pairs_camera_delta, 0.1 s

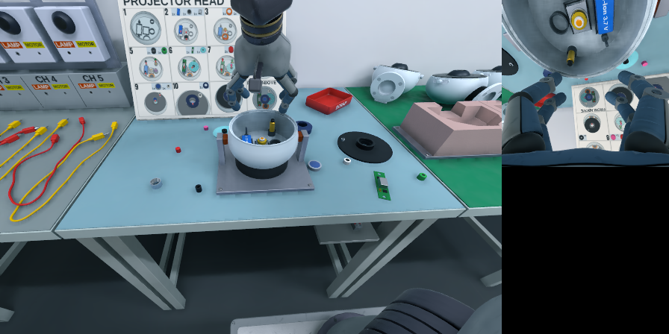R 27 -146 436, 8 37 93, -99 -9 11, 83, tips 18 -42 146, 18 57 146, -18 41 147, -18 -41 146. Base. Head -4 43. Camera 1071, 0 -73 -68

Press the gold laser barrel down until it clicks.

position x=-4 y=-5 z=+13 rotation rx=-2.5 ry=-2.5 rz=-1.7 grip=-7 thumb thumb_x=+0 thumb_y=-4 thumb_z=+0 index index_x=+0 index_y=-11 index_z=+1 middle middle_x=+0 middle_y=+4 middle_z=+0 ring ring_x=+0 ring_y=-4 ring_z=+0 | base forward=+0 left=+0 turn_left=+0.0 | head pan=-0.1 tilt=+0.0
